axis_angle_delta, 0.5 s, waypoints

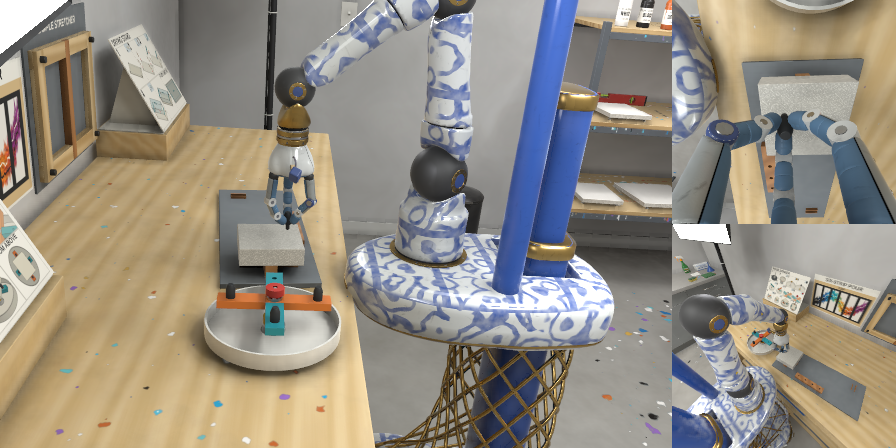R 352 32 996, 0 0 -100, 91 -42 0, 9, tips 0 -11 145, 11 7 146, -11 6 146. Base. Camera 357 1231 1475, -8 -92 -38, -100 5 8

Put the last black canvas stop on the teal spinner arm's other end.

position: 1.8 12.4 -1.0; rotation: 0.86 0.27 0.44 0.8; gripper: 2.5; thumb: 0.0 2.5 -1.6; index: -3.2 -1.9 -2.8; middle: 3.2 -1.9 -2.8
base: 0.0 0.0 0.0
